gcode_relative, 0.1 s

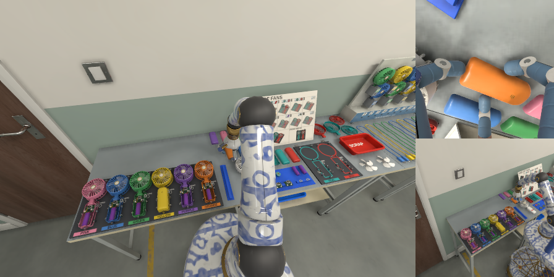R 556 -111 8, 1 -1 -100, 100 0 1, 56, tips 0 -36 138, 32 18 138, -31 18 138. Base. Camera 19 134 730, 68 -14 -72, -20 -98 0

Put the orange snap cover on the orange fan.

G91 G1 X-0.3 Y0.0 Z-1.3 A0.0 B0.0 C0.0 S46.8
M100 (thumb) 0.0 1.5 -2.0
M100 (index) -1.0 -0.5 -1.0
M100 (middle) 1.0 -0.5 -1.0
